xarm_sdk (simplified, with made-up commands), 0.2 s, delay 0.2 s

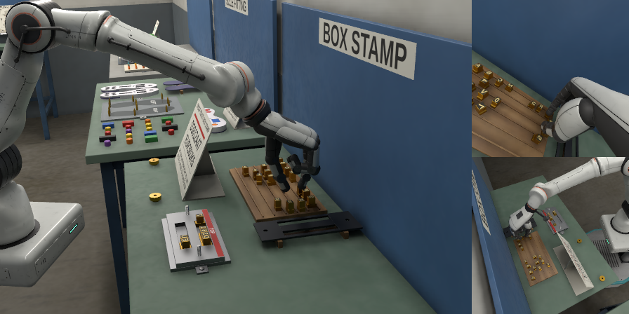R 757 98 72, 4 3 -100, 94 34 4, 6, tips 22 46 177, 22 86 179, 9 62 105, -14 57 94, -30 56 85. Base. Camera 810 -1025 563, -15 92 -35, 99 15 -4
arm.set_servo_cartesian([756.7, 97.9, 72.1, 177.4, -0.9, 109.8])
arm.set_gripper_position(38)
arm.move_thumb(21.7, 46.5, 176.8)
arm.move_index(21.9, 86.1, 178.8)
arm.move_middle(8.7, 61.7, 105.2)
arm.move_ring(-14.1, 56.9, 93.7)
arm.move_little(-30.4, 55.8, 84.5)
base.move(0.0, 0.0, 0.0)

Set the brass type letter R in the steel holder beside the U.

arm.set_servo_cartesian([780.6, 120.9, 68.9, 176.6, -0.3, 109.8])
arm.move_thumb(22.0, 46.2, 176.8)
arm.move_index(21.9, 86.7, 178.8)
arm.move_middle(8.3, 62.0, 104.8)
arm.move_ring(-14.2, 57.0, 93.5)
arm.move_little(-30.2, 55.8, 85.0)
base.move(-0.1, -0.1, 0.0)
